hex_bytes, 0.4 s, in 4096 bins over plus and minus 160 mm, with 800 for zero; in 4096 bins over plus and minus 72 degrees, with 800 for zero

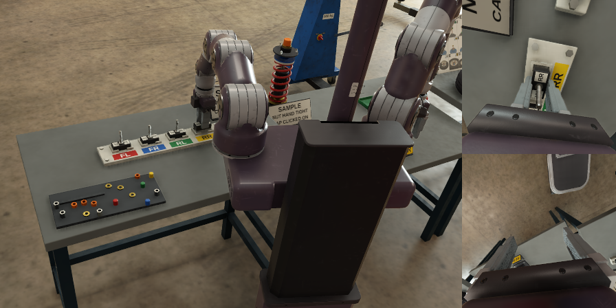R 607 784 1208, 0 100 0, -99 0 -12, 94. L -17 960 1446, 0 100 0, 46 0 -89, 30. Base. Camera 1013, 6 60 80, 100 -9 0

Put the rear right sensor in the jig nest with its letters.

80080080080080080000080A7FE83C8027F17FDC4C800800800
